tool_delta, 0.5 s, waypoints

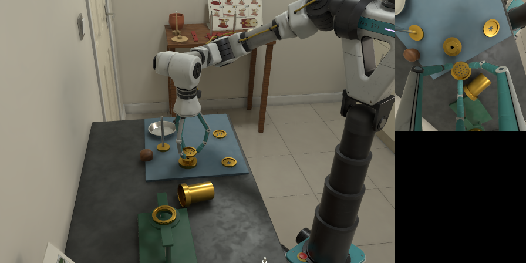R -27 717 1024, 1 100 1, 59 0 -80, 48, tips 0 -28 199, 27 16 199, -28 16 199. Base. Camera 831, 0 53 85, 100 0 0

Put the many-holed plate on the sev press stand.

R343640468500499500485t500513497i482490495m519490495 B500500500
